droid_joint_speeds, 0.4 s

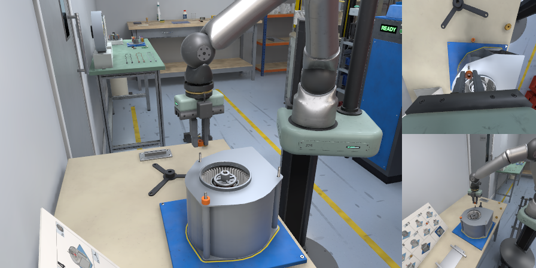R joints 13 29 -39 101 21 57 -90, 410 -346 227, 0 0 -100, -49 87 0, 17. Torso joints 568. Base. Camera 1136 -239 586, -90 -13 -42, -13 99 -2

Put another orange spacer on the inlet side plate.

[0.04, 0.07, 0.06, 0.06, 0.06, -0.13, -0.04, 1.00, 0.000, 0.000, 0.000, 0.000]
